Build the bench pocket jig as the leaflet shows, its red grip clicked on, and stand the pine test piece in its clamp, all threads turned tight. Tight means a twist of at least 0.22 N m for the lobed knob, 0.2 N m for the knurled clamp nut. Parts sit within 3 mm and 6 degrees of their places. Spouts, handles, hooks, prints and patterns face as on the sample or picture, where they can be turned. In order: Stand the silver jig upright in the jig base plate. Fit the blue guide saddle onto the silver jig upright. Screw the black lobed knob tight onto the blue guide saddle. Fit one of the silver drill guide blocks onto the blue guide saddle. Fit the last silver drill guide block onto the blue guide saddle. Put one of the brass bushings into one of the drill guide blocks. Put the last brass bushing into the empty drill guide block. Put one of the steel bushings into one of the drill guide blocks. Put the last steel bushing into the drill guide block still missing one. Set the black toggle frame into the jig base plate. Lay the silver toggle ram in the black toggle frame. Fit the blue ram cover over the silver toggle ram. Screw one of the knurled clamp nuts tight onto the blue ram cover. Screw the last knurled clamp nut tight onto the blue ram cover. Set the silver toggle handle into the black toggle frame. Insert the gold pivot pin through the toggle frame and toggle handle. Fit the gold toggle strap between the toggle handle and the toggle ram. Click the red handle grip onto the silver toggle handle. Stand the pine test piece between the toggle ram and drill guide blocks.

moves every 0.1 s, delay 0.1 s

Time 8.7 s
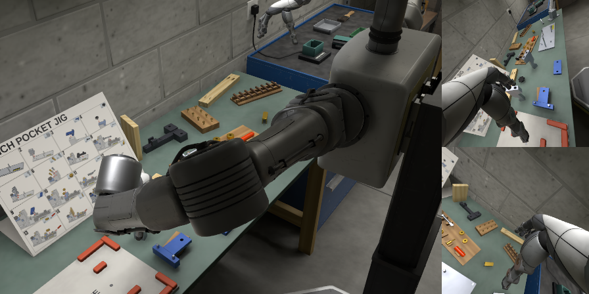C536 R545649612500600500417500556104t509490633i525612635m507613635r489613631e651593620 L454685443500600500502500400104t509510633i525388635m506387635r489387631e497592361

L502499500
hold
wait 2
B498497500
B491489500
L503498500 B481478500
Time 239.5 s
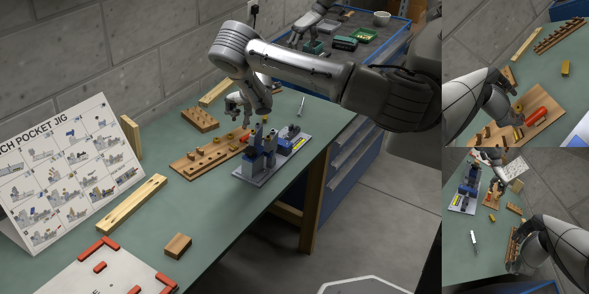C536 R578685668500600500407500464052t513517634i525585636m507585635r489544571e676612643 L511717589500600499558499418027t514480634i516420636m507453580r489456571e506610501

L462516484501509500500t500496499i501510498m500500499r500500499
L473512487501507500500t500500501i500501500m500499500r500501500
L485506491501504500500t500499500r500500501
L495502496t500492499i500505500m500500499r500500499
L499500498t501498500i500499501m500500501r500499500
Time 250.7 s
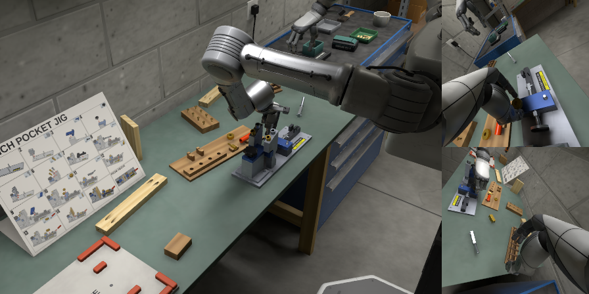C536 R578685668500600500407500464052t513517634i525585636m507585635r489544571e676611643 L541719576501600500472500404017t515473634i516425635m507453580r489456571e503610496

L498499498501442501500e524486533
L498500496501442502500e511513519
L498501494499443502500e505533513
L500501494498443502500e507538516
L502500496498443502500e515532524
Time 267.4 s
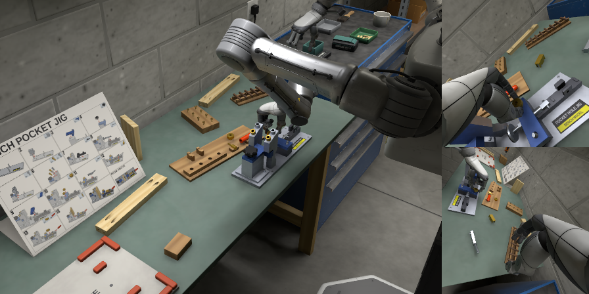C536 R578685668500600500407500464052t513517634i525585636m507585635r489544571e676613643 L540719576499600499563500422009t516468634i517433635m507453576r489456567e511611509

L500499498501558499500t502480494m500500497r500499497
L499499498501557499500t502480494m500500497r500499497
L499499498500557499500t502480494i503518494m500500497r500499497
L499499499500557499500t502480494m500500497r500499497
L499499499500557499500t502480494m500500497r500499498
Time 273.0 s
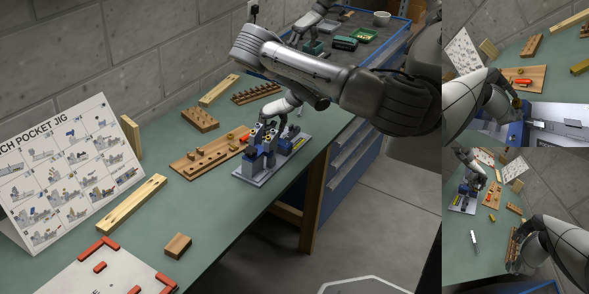C536 R578686668500600500407500464052t513517634i525585636m507585635r489544571e676613643 L540720576500600500600500494017t515473634i516426636m507453580r490457571e519618519

hold
hold
L501499498t500499500i500502500
L501499498500502500500t501496500i500505500
L500499498500505500500i500505500
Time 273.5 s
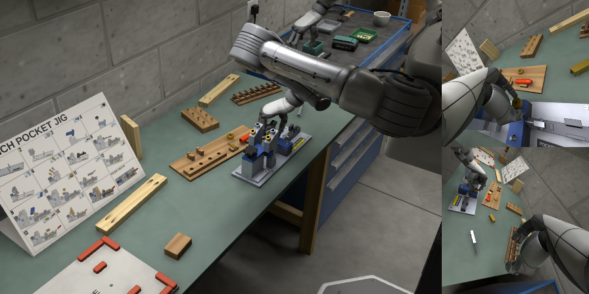C536 R578685668500600500407500464052t513517634i525585636m507585635r489544571e676613643 L540720576500600500600500493017t515473634i516426636m507453580r490457571e519617519

L500499498500509500500t500496500i500506500
L501499498500518500500t501497500i500501499
L501499499500528500500t500497500
L500499499501541500500i501506499e483489479
L500499498501551499500t500491497i502514497m500500498r500500498
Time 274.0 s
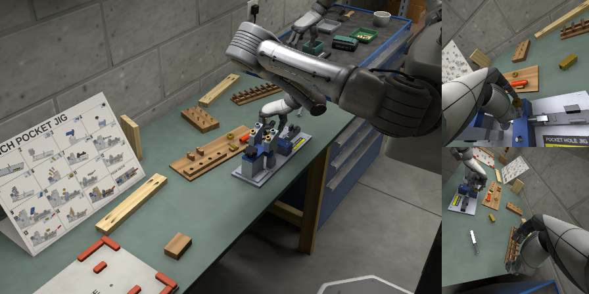C536 R578685668500600500407500464052t513517634i525585636m507585635r489544571e676613643 L541720576499600499595500467011t515468634i516429635m507453580r490457571e516615516

L499499497500556499500t501483495i503519495m500500496r500500497e476489465
L499499497500557499500t502480493i503520493r500500497e478491465
L500499498501557499500t502480493m500500497r500500497
L499499498501557499500t502480494m500500497r500500497e483500470
L498499498500557499500t502480494m500500497r500500497
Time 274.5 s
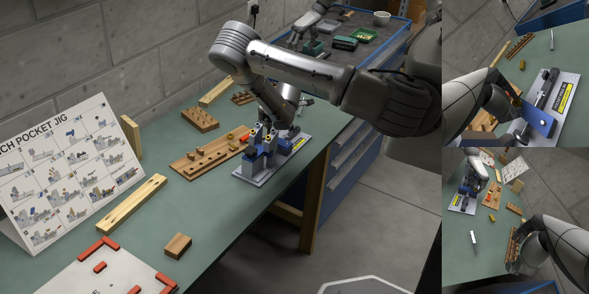C536 R578685668500600500407500464052t513517634i525585636m507585635r489544571e676613643 L541719576499600499536500407009t516468634i516433635m507453577r490457568e506610500

L498499498500557500500t502480494m500500497r500499497
L498499499500557499500t502480494m500500497r500499497
L498499499500557499500t502480494m500500497r500499497
L498499500500557499500t502480494m500500497
L498499500499557500500t502480494m500500497r500499498
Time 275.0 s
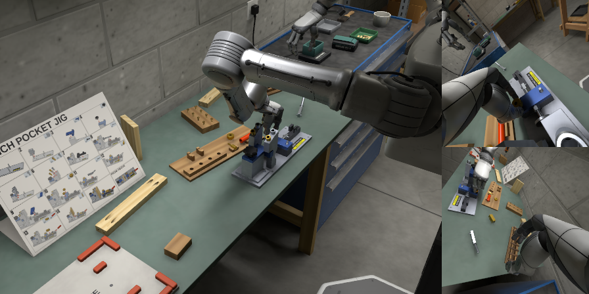C536 R578685668500600500407500464052t513517634i525585636m507585635r489544571e676613643 L541720575499600500430500428009t516468634i517433635m507452571r490456562e503614496

L498499501499557500500t502481494m500499497
L499499501499557500500t502480494r499498499
L500499501500557500500t502481494
L500499502500556500500t502481494e536522541
L501499502499556501500t502481494e537525538
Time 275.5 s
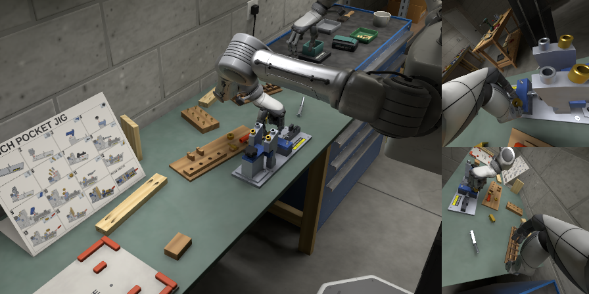C536 R578685668500600500407500464052t513517634i525585636m507585635r489544571e676613643 L540720575500600501403500523009t516467634i516432635m507451568r489453560e514622514

L501499501499557501500t502481494
L502499501499557501500t502481494
L503499501500557501500t502481494
L503499500500557501500t502481494e528491522
L503499500500555501500t502481494
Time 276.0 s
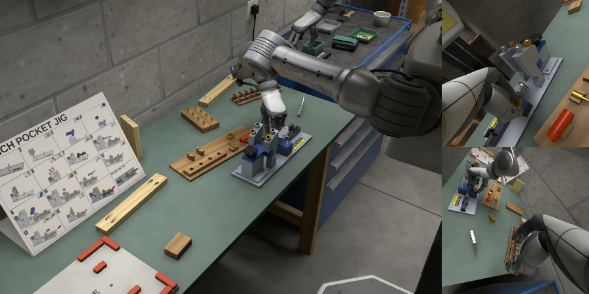C536 R578685668500600500407500464052t513517634i525585636m507585635r489544571e676613643 L540720576501600501469500595009t516467634i516432635m507451568r489453560e531625529

L503499500500546501500t502481494
L503499500500534501500t502481494
L503499499500519501500t502481494
L503499499500507500500t502481494
Lt502481494
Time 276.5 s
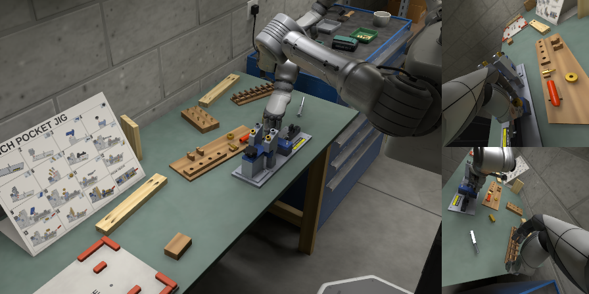C536 R578685668500600500407500464052t513517634i525585636m507585635r489544571e676613643 L540720576500600500539500592009t516467634i516432635m507451568r489453560e538617534

Lt502481494
Lt501486496i502515496
L503499499500497500500t501495499i501505499
L503499499500492500500t500501500i500499500
L503499499501484500500
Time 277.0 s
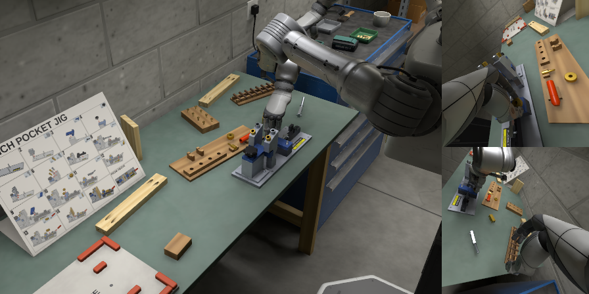C536 R578685668500600500407500464052t513517634i525585636m507585635r489544571e676613643 L540720576499600500539501592010t516467634i516431636m507451568r489453560e538617534

L502500499501474499500t500501500
L501500499501460499500t500501500i500501500
L500500499501449500500t500503500i500499500
L500499499501444500500t499503500i500498499
L499499498501443499500i500498499
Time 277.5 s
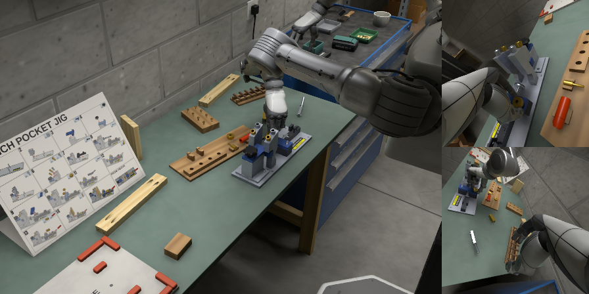C536 R578685668500600500407500464052t513517634i525585636m507585635r489544571e676613643 L540720576499600500473500596014t515470634i516428636m507451568r489453560e532626531

L500499498501442499500i500498499
L500499497501442499500t500501500i500499500m500501502r500501502
L500499497501442499500m500501506r500502505
L500499498501442499500m500502508r500501506
L501499498501443499500m499501508r500501506e468493455
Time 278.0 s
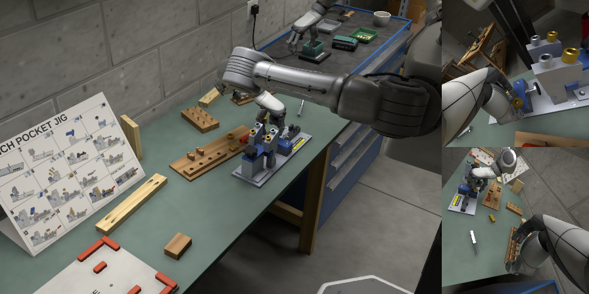C536 R578685668500600500407500464052t513517634i525585636m507585635r489544571e677613643 L540720576499600500403499525017t515472634i516426635m507453572r489455564e515630514

L501498498501443499500m499500503r501501505
L501498498502442499500m500500502r501502504
L501498499502442500500m500500502r500501503
L502498499502442500500
L503498499502443500500m500499502r500500501
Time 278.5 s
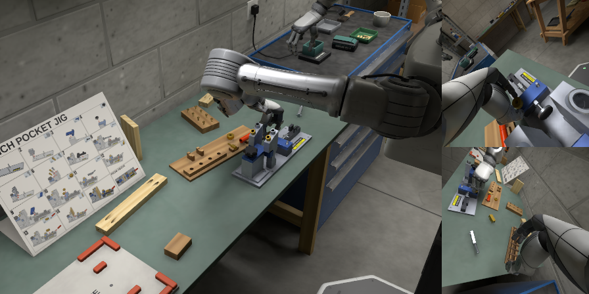C536 R578685668500600500407500464052t513517634i525585636m507585635r489544571e677613643 L540720576499600499430499429016t515472634i516425635m507454578r489457571e502622493

L503498499502443499500m500499502
L502497500502443500500e530457541
L500498500501442501500e527476537
L499499498500442502500e515503524
L499500495500442502500t500499500e508522518
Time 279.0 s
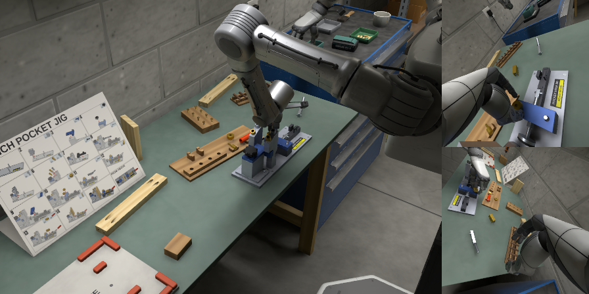C536 R578685669500600500407500464052t513517634i525585636m507585635r489544571e676613643 L541719577502600501526500403018t515474634i516425635m507453580r489457571e510602505

L500500495499443502500e508533518
L501500496499443501500e513530523
L502500497499444501500e520524528
L503498498499454502500
L503500498499467502500
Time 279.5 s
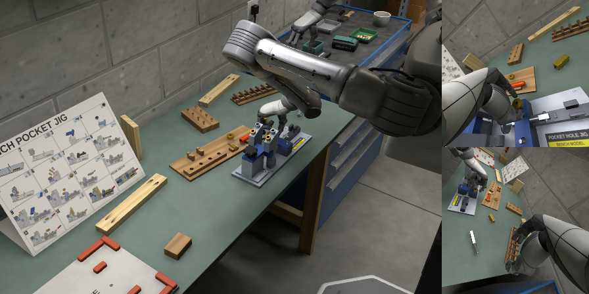C536 R578685668500600500407500464052t513517634i525585636m507585635r489544571e676612643 L540720576502600501596499471017t515473634i516425635m507453580r489457571e515614515

L501498498499482502500e512506513
L501499498499493501500
hold
hold
L500498499500502501500t500498500
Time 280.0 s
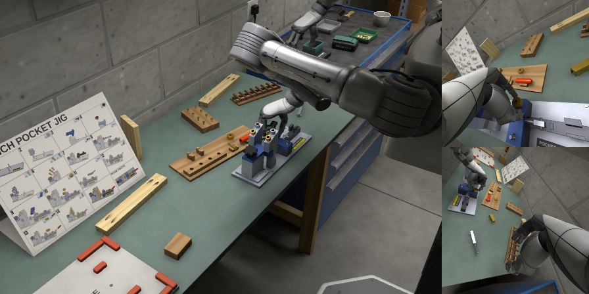C536 R578685668500600500407500464052t513517634i525585636m507585635r489544571e676613643 L541720576500600500600500494017t515473634i516425635m507453580r489457571e520617520

L499498499500503501500t501495500i500504500
L499499499500505500500i500508500
L500500498500509500500t501496500i501509500
L500499498501518500500t501496500i500504500
L500499498501528500500t501494498i501505498m500500499r500500499e490492488
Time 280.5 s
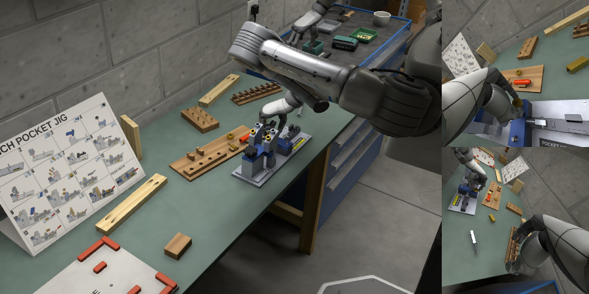C536 R578685668500600500407500464052t513517634i525585636m507585635r489544571e676613643 L540720576499600500599501483011t515468634i517430636m507453580r489457571e519616519

L500499498500538500500t501487496i502513496m500500497r500500497
L500499498500546500500t502480493i503519493m500500496e481489475
L500499499500550499500t502481494i503518494r500500497
L500499499500551499500t502480494i503518494m500500497r500500497e479490469
L499498498500550499500t502480494m500500497r500500497
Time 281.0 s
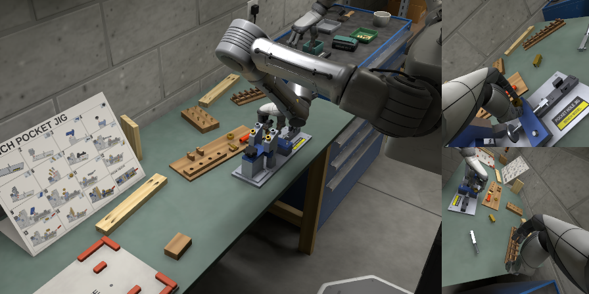C536 R578685668500600500407500464052t513517634i525585636m507585635r489544571e676613643 L540720576499600499560500420009t516467634i517432635m507453576r489457568e511611508

L500499499500550500500t502480494m500500497r500500497e482498470
L500499499501550499500t502480494m500500497r500499497e486503475
L499499499501551499500t502480494m500500497r500499497
L499499499500551499500t502480494m500500497r500499497
L499499499500550499500t502480494m500500497r500499498
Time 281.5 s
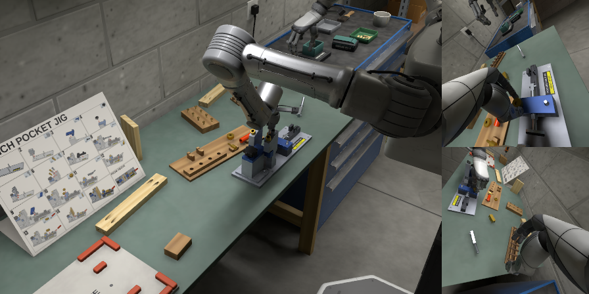C536 R578685668500600500407500464052t513517634i525585636m507585635r489544571e676613643 L540720576499600500474500404009t516467634i517432635m507453571r489456563e503610496

L499499499500550499500t502480494m500499497r500499498
L499499499500549499500t502480494r500499499
L499499500499542500500t502480494r500499499
L499499500499532500500t502480494
L500498500500518500500t502481494
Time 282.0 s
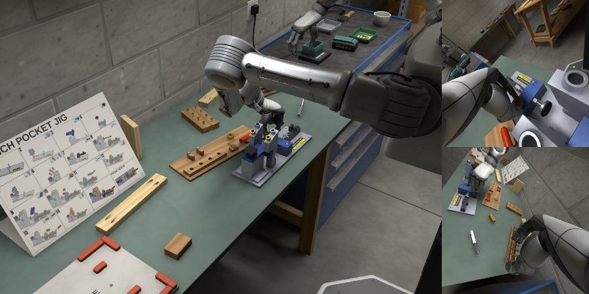C536 R578685668500600500407500464052t513517634i525585636m507585635r489544571e676613643 L540720576499600500411499454009t516467634i517431635m507452568r489454560e504617498

Lt502481494
Lt502481494
Lt502481494
L500499500500500500500t503475491i504524491r500500501
Lt505459479i507540478m500500501
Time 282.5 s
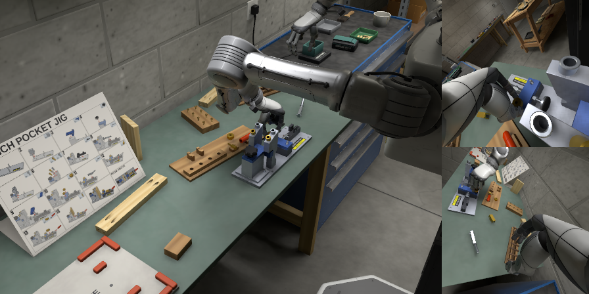C536 R578685668500600500407500464052t513517634i525585636m507585635r489544571e676613643 L540720576499600500407500463009t516467634i517431635m507452568r489454560e506618501

L500499499t509447466i510551465
Lt509446465i509552463
L501498499500503500500t509446463i511553461m500500499
L502498500500517500500t509448464i513556460r500500499
L503498501500532500500t508449466
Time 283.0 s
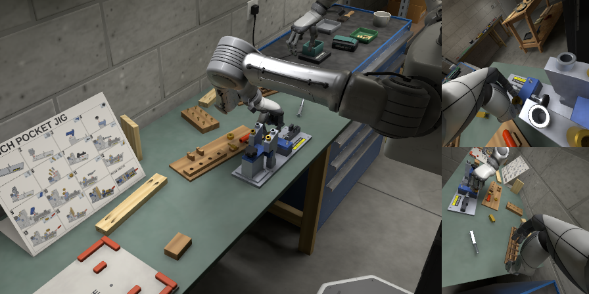C536 R577685668500600500407500464052t513517634i525585636m507585635r489544571e676613643 L539720575500600500405500467006t517462632i517428634m507452568r489454561e506618501

L504497501500540500500t508451467i514559460
L504497501499543500500t508452467
L505497500499543500500t508452467
L505497500500543501500t507452467e529515533
L505497499500543501500t507452467i514560459e529515530
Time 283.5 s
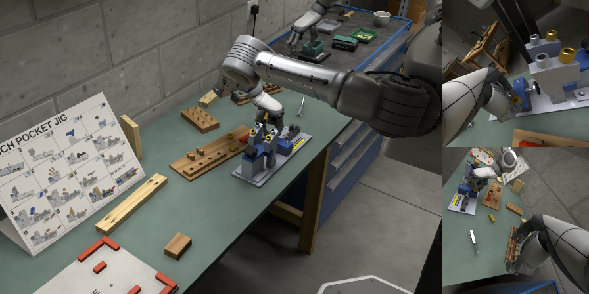C536 R577685669500600500407500464052t513517634i525585636m507585635r489544571e677613643 L539720576500600501407500538005t517460632i516427634m507452568r489454560e516624515

L505497498499540500500t507452468e527516525
L505497498499526500500t507453468e519512518
L505497497499511501500t507453468e510507509
Lt507453469
Lt507453468
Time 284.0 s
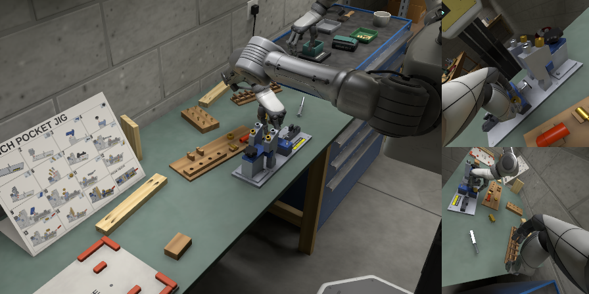C536 R577685668500600500407500464052t513517634i525585636m507585635r489544571e677612643 L539720576500600500433500574004t517460632i516427634m507452568r489454560e524628524

Lt504462479i510549475
Lt501486495i503519495
Lt500500499i500499500
Lt500499499
Li500497500
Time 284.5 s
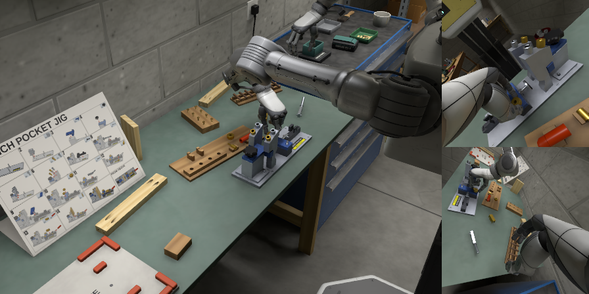C536 R578685668500600500407500464052t513517634i525585636m507585635r489544571e677612643 L539720576499600500434499575009t516465633i517427634m507452568r489454560e525628524

Lt501497499i500498500
Lt501498499i500497500
hold
Li500499500
Lt501497498i500501500
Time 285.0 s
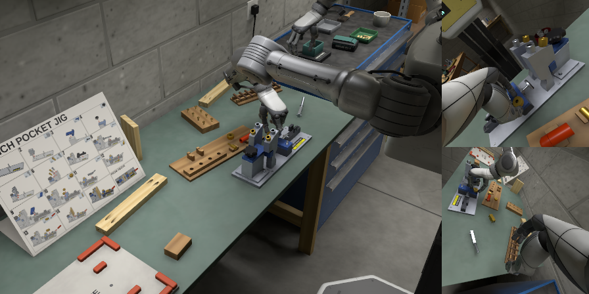C536 R578685668500600500407500464052t513517634i525585636m507585635r489544571e677613643 L540720577499600500434500575013t516466633i517423634m507452568r489454560e525628525

Li500502500
L500498498i500502500
L500491497t501496498i500502500
L500484498500499500500t501495498i500503500
L495482500500492500500t501495498i500503500
L489484503500484500500t499504502i500501501m500501505r500502504
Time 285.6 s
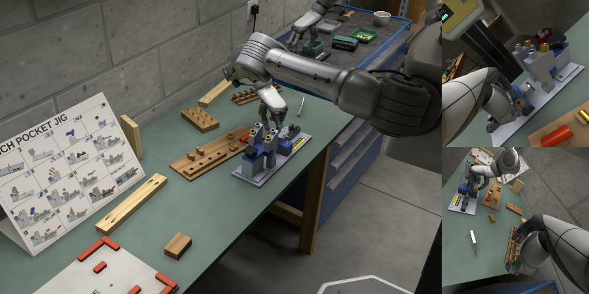C536 R578685668500600500407500464052t513517634i525585636m507585635r489544571e676613643 L540716576499600500433500574007t517462630i517427634m507452568r489454560e524626524

L484488504501477500500t498511503i500498501m500502508r500503507
L482491505501474499500t498512503i500497501m500502508r500502508
L479494506501471499500t499508502i500497501m500500507r500501506
L478496506500468500500r500500504
L477499506500467500500t500502501
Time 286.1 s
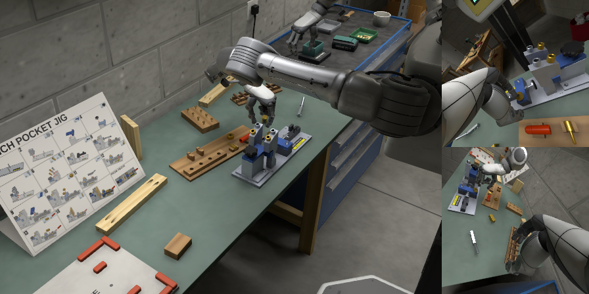C536 R577685668500600500407500464052t513517634i525585636m507585635r489544571e676613643 L532711580500600500409500542018t515473633i517425635m507454577r489457569e517625517

L477501507501467500500m499500501
L477504507501467500500r500500501
L478506507501467500500m500500501
L479509507501467500500e490505483
L480511506501467501500
